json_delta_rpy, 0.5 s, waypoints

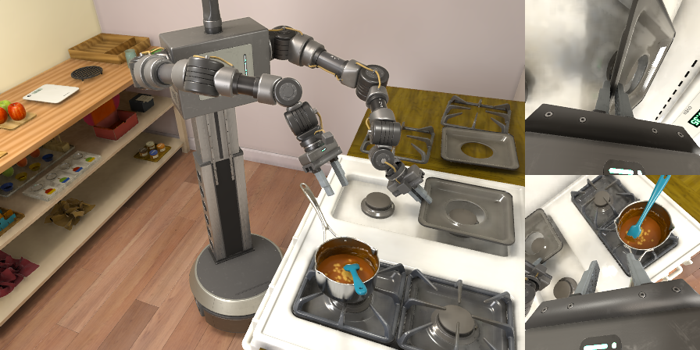R 738 86 1262, 61 20 -77, 31 -95 0, 50. L 737 433 1073, 55 51 -65, 48 44 76, 10. Base. Camera 1503 -438 1988, -75 30 -60, 41 91 -5

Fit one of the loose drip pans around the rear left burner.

{"right": {"position": {"x": -0.8, "y": 0.0, "z": 0.5}}, "left": {"position": {"x": -1.2, "y": 1.1, "z": -11.7}, "rotation": {"roll": -0.1, "pitch": 0.0, "yaw": 0.2}, "grip": 0.00}, "base": {"forward": -0.1, "left": 0.0, "turn_left": 0.0}}
